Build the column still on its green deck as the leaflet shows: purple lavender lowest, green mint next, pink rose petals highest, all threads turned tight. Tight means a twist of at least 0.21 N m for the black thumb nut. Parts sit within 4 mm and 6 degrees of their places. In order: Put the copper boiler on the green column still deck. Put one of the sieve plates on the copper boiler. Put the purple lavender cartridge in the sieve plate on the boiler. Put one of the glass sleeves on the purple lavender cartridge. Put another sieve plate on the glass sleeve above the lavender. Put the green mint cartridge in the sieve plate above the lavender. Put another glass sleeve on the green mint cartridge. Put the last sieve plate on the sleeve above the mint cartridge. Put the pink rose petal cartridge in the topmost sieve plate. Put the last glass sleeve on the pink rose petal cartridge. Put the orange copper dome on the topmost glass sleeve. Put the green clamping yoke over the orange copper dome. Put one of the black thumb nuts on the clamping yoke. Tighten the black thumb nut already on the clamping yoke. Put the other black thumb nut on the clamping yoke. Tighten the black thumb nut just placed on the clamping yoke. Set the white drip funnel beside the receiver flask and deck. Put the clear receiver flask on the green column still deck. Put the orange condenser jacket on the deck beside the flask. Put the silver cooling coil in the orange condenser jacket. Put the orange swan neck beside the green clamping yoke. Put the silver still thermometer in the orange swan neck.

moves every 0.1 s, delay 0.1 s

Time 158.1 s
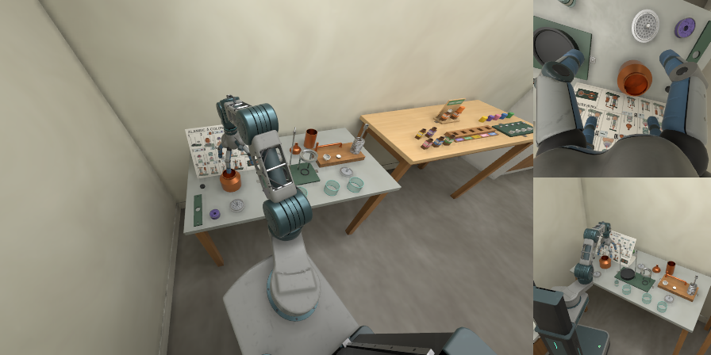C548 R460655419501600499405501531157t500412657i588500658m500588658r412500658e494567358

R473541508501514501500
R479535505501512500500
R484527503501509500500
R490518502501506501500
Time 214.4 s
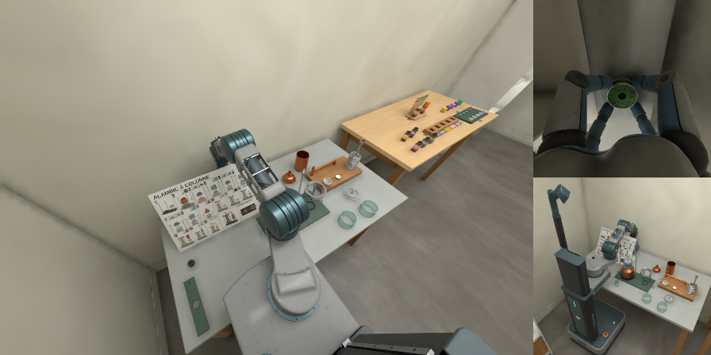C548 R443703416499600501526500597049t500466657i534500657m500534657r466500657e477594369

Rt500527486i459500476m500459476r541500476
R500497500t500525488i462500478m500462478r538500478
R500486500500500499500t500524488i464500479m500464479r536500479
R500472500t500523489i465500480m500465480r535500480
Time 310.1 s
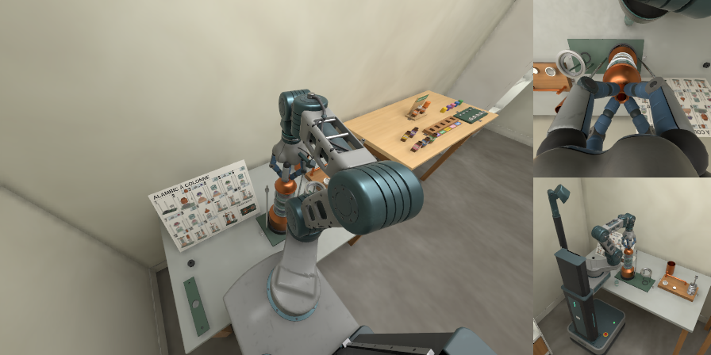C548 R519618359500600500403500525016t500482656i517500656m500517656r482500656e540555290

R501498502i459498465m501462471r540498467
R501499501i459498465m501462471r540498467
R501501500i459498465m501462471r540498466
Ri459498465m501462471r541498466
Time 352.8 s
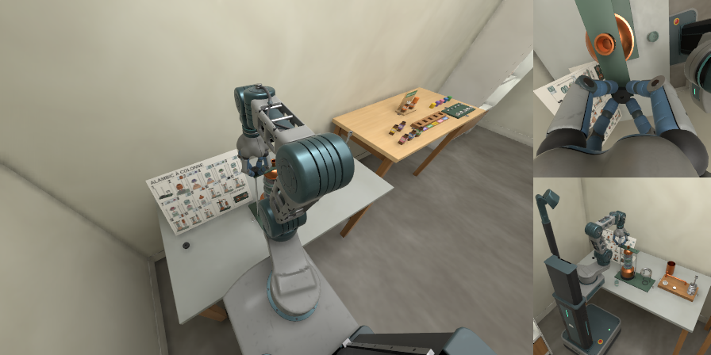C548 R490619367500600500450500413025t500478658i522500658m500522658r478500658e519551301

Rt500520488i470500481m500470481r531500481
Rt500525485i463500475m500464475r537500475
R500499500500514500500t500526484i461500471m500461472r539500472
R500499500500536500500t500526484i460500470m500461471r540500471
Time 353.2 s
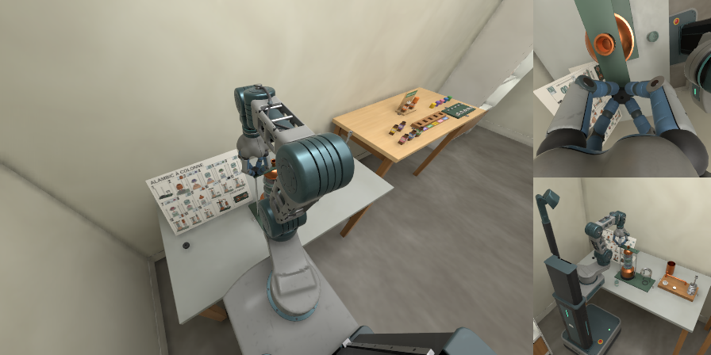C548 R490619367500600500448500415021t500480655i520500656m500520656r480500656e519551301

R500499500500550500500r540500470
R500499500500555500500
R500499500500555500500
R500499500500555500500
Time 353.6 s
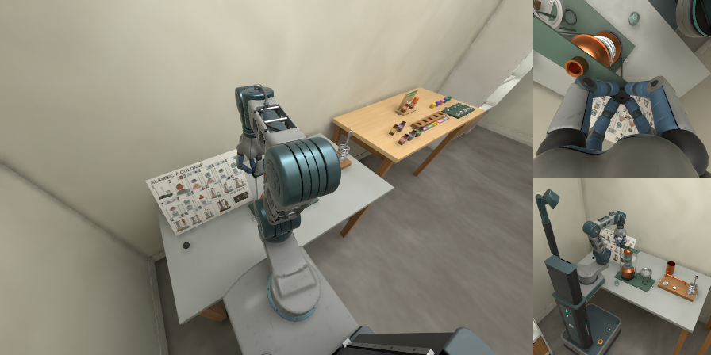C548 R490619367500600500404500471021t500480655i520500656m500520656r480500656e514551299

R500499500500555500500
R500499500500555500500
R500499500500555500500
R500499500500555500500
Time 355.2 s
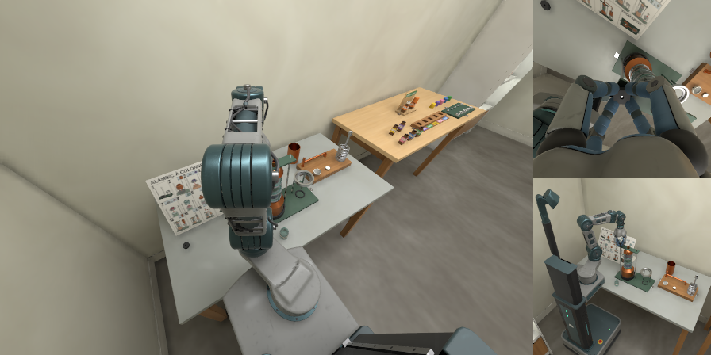C548 R490619367500600501599500514021t500480655i520500656m500520656r480500656e491549294

R500499499500554500500
R500499499500555500500
R500499499500555500500
R500499500500555500500
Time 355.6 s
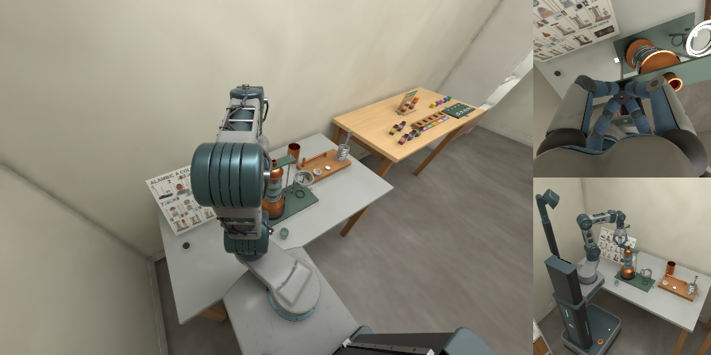C548 R490619367500600500572500430021t500480655i520500656m500519656r480500656e488549295

R500499500500541500500
R500499500500519500500
hold
hold
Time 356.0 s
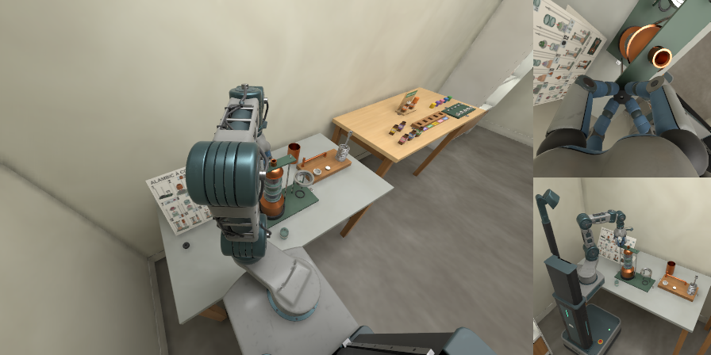C548 R490619367500600500541500409021t500480655i520500656m500520656r480500656e487549295

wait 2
R500498500
hold
Rt500525485i460499470r540499470
Ri460499469r540499469
hold
Rt500524486i461499471m500462472r539499471
Rt500512494i480499489m500480489r521499489
Rt500499500i501500500m500501500r499500500
Rt500498500i502500500m500502500r498500500
R500498500t500496500i504500500m500504500r496500500
Rt500493500i508500500m500507500r494500500
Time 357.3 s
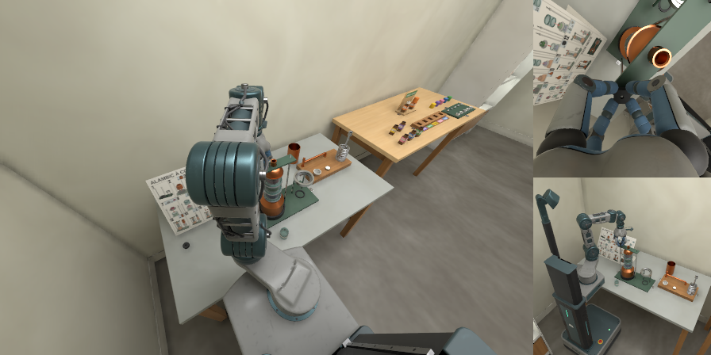C548 R490619367500600500542500409026t500477656i522500657m500522657r477500657e487549295

Rt500493501i508500500m500508500r493500500
hold
Rt500498501
R500500499500486500500m500501501r499500501
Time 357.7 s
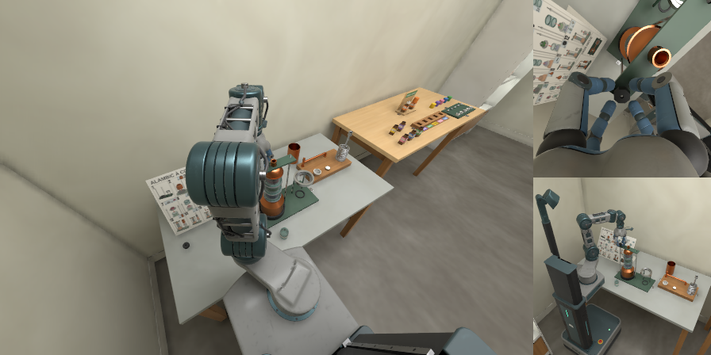C548 R490618367500600500542500409041t500470657i530500657m500530657r470500657e487549295

R500500500500463500500
R500500500500448500500i500500501
R500500500500444500500
R500500500500444500500
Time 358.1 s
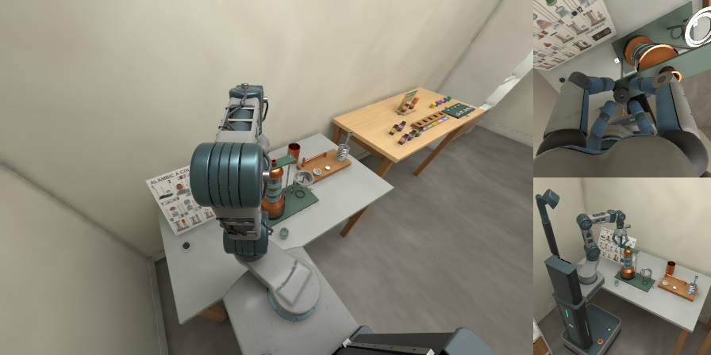C548 R490619367500600500584500445042t500470657i531500657m500531658r470500658e488549295

R500500500500444500500
R501500500500444500500
R501500500500444500500
R500500500500444500500
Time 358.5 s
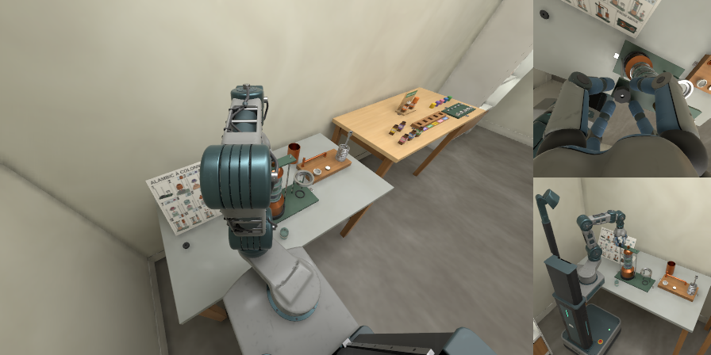C548 R490619367500600501593500536042t500470657i531500658m500531658r470500658e492549294

R500500500500445500500
R500500500499445500500
R500500500499444499500e507501502
R500500501500444500500
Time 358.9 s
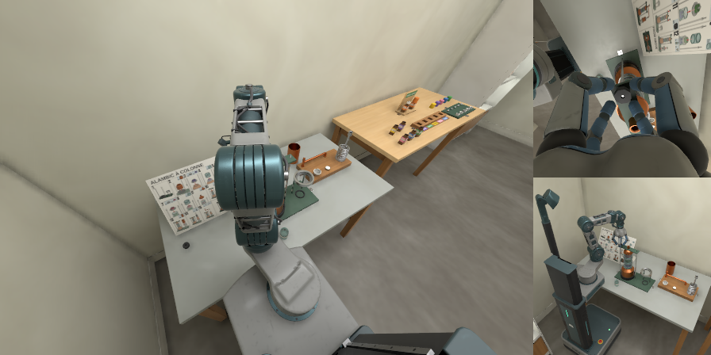C548 R490619367500600500537500593042t500470657i531500658m500531658r470500658e495550295

R499500500500444500500
R501500500500444500500
R501500500500444500500
R500500500500444500500
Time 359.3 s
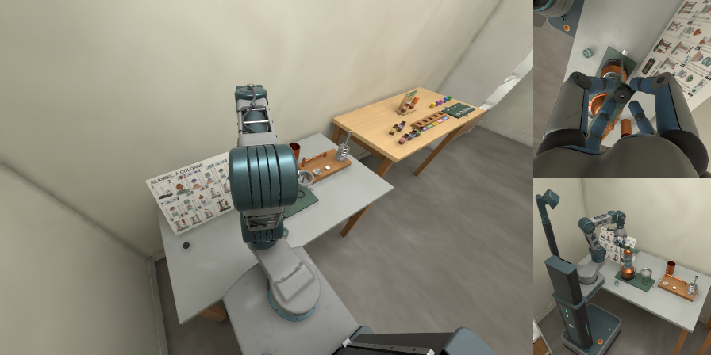C548 R490618367500600500465500594042t500470657i531500658m500531658r470500658e499550295

R500500500500445500500
R500500500500445499500
R500500500500444499500
R500500500500444500500
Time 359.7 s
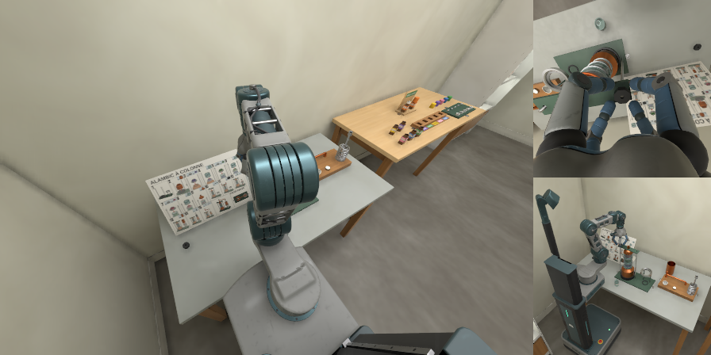C548 R490618367500600501407500537042t500470657i531500658m500531658r470500658e506551296

R500500500500444500500
R500499500500444500500
R500499500500444500500
R500500500500444500500
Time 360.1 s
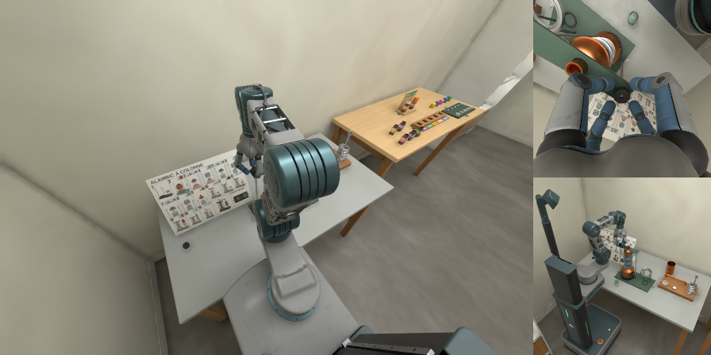C548 R490618367500600501410500456042t500470657i531500658m500531658r470500658e513551298

R501500500500445500500
R500500500500459500500
R500500500500481500500
hold
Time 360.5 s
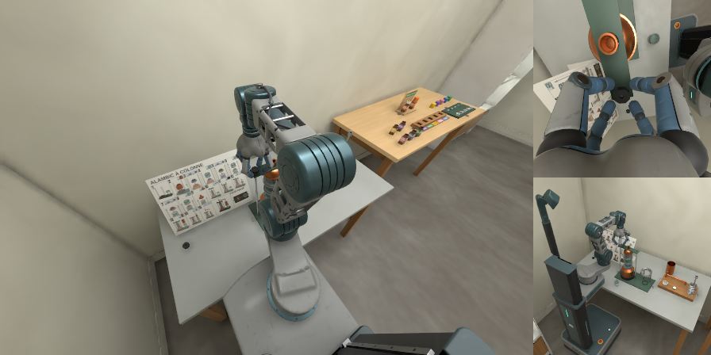C548 R490618367500600500458500409042t500470657i531500658m500531658r470500658e520551301

hold
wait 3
R500501500
hold
hold
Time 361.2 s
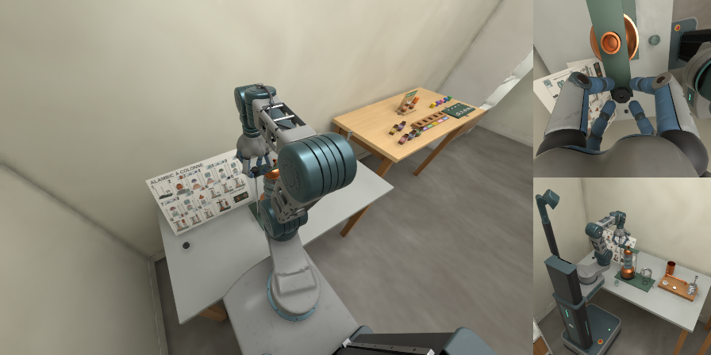C548 R490619367500600500459500409042t500470657i531500658m500531658r470500658e520551301

Ri498500500m500498500r502500500
Rt500511501i488500500m500488500r512500500
hold
Rt500507500i494500500m500494500r506500500
Rt500502499i498500499m500498499r502500499
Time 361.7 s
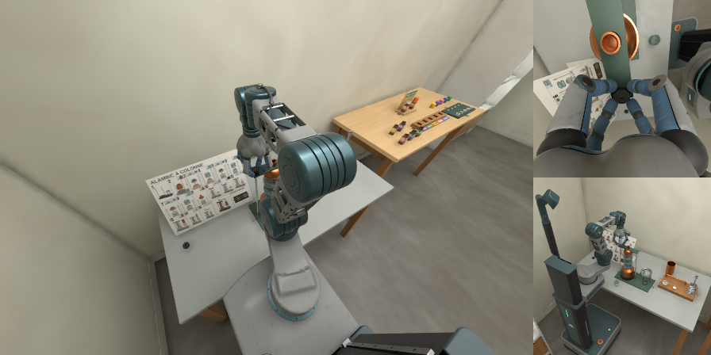C548 R490619367500600500459500409026t500477658i523500658m500523658r477500658e520551301

Rt500507496i490500495m500490495r510500495
Rt500511494i483500491m500483491r518500491
Rt500514492i478500488m500479488r522500488
Rt500514493m500479488r522500488
R500499499500514500500t500513494i480500490m500480490r521500489
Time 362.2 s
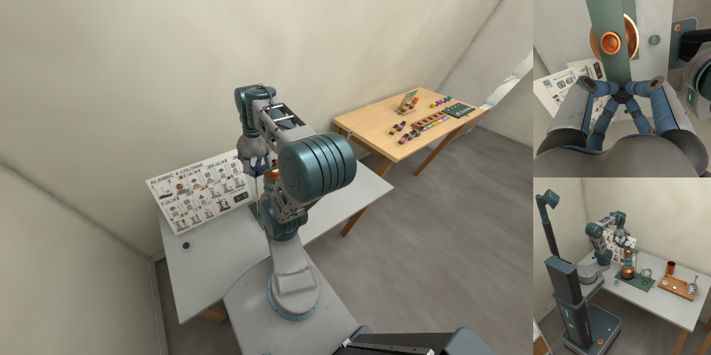C548 R490619367500600500459500409022t500479657i521500657m500520657r479500657e520551301

R500499500500537500500t500514493i477500487m500478488r523500487e487500494
R500499500500552500500t500516492i475500486m500476486r526500485
R500499500500556500500t500518490i472500483m500472483r529500482
R500499500500556500500t500520489i469500481m500470481r531500480
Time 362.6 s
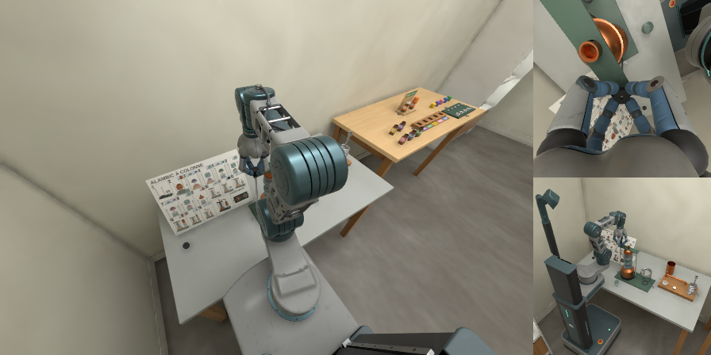C548 R490619367500600500423500437022t500479657i520500657m500520657r480500657e516551299

R500499499500556500500t500521488i468500479m500468479r533500478
R500499499500556500500i467500478m500467479
R500499500500556500500m500467478r534500477
R500499500500555500500t500522488i467500478
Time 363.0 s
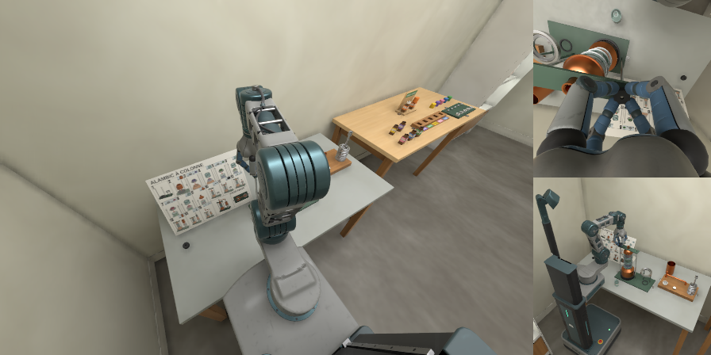C548 R490619367500600501401500515021t500480656i520500657m500520657r480500657e509551297

R500499499500555500500
R500499499500556500500
R500499499500556500500
R500499499500556500500
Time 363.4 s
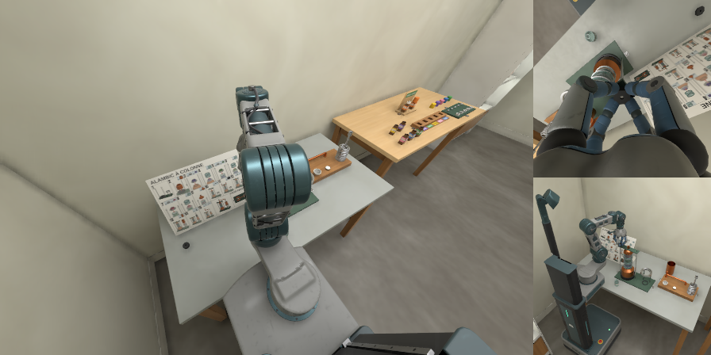C548 R490619367500600501444499583021t500480656i520500657m500520657r480500657e503551295

R501499499500556501500
R501499499500556501500
R500499499500556500500
R500499499499556500500
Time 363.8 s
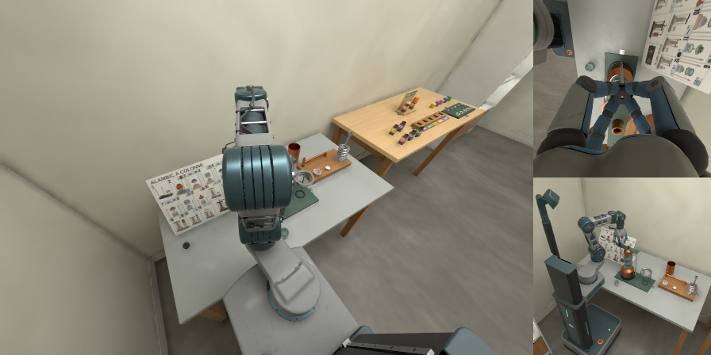C548 R490619367500600501534499594021t500480656i520500657m500520657r480500657e495550294

R500499499500556500500
R500499499500555500500
R500499499500555500500
R500499499500556501500
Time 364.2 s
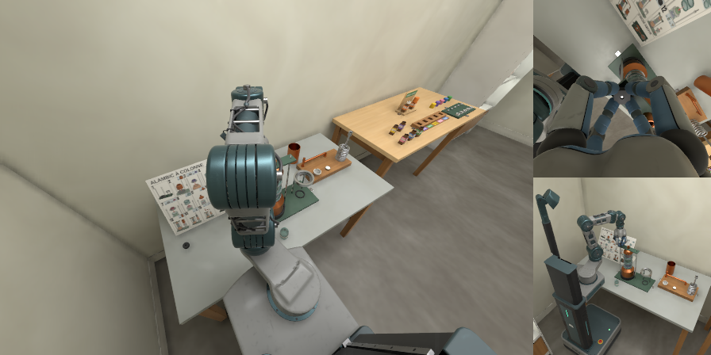C548 R490619367500600500588500547021t500480656i520500657m500520657r480500657e492549295

R500499499500556500500
R500499499500556500500
R500499499500556500500
R500499499500556500500
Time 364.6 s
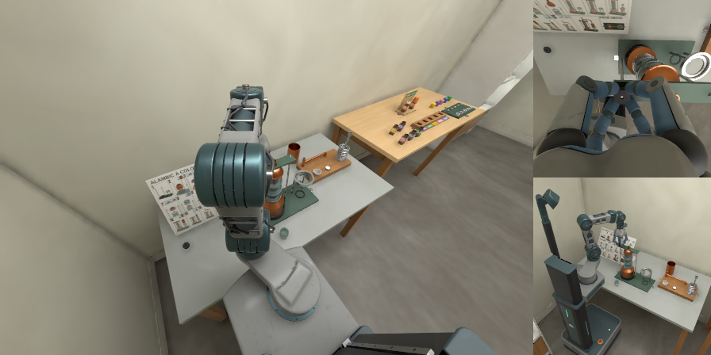C548 R490619367500600500594500466021t500480656i520500657m500520657r480500657e489549295

R500499499500555500500
R500499499500541500500
R500499499500519500500
hold
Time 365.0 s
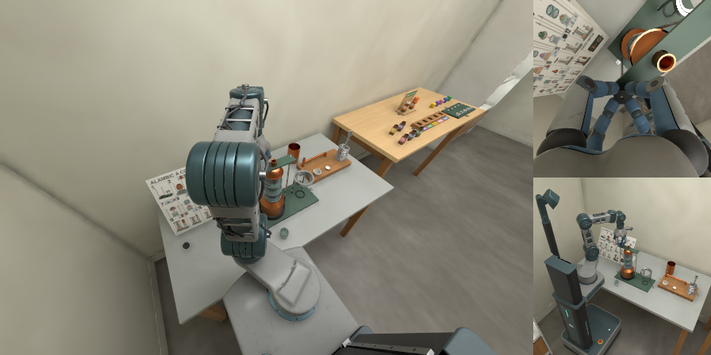C548 R490619367500600500546500411021t500480656i520500657m500520657r480500657e487549295

hold
Rt500515492i475500485m500476486r525500485
Rt500505498i492500497m500492497r508500497
Rt500499500i501500500m500501500r499500500
Rt500497500i503500500m500503500r497500500
Rt500495500i506500500m500506500r494500500
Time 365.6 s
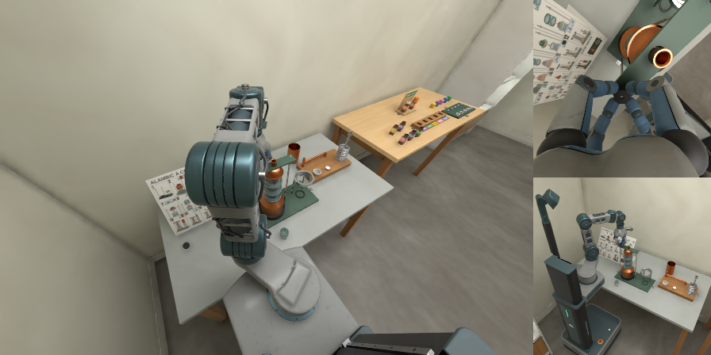C548 R490619367500600500542500409025t500478657i522500658m500522657r478500657e486549295

Rt500492500i509500500m500509500r491500500
Rm500507500r493500500
Ri504500500
R500499501500495500500
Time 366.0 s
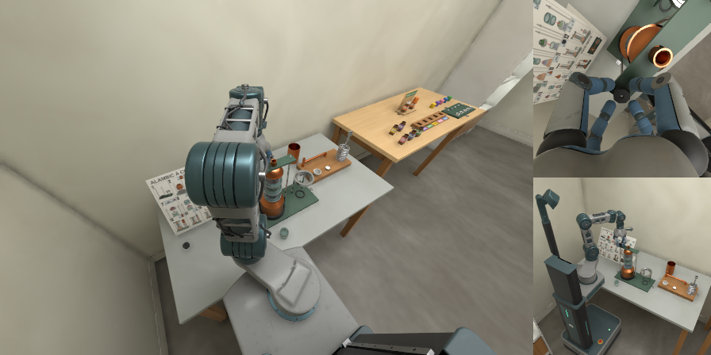C548 R490619367500600500543500410041t500470657i530500658m500529657r470500657e486549295

R500499500500475500500
R500500500500455500500
R500500500500445500500
R501500500500444500500
